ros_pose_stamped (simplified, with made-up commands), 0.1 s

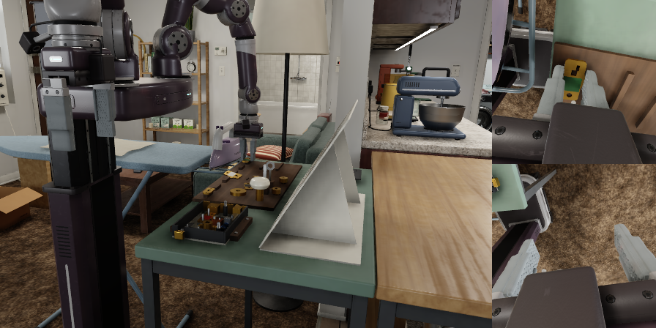R 189 -477 249, 1 1 -100, 0 -100 -1, 94. L 268 349 31, 0 0 -100, 100 -9 0, 25. Base. Camera 532 -983 352, -19 95 -25, 98 20 1
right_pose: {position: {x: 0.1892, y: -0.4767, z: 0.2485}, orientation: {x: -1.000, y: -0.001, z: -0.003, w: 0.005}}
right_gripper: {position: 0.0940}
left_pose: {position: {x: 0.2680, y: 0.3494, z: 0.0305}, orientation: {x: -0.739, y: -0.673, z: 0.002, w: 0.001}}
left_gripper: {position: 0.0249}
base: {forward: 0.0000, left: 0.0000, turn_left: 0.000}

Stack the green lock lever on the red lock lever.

right_pose: {position: {x: 0.1892, y: -0.4766, z: 0.2486}, orientation: {x: -1.000, y: -0.001, z: -0.003, w: 0.006}}
left_pose: {position: {x: 0.2680, y: 0.3501, z: 0.0302}, orientation: {x: -0.739, y: -0.673, z: 0.003, w: -0.001}}
left_gripper: {position: 0.0000}
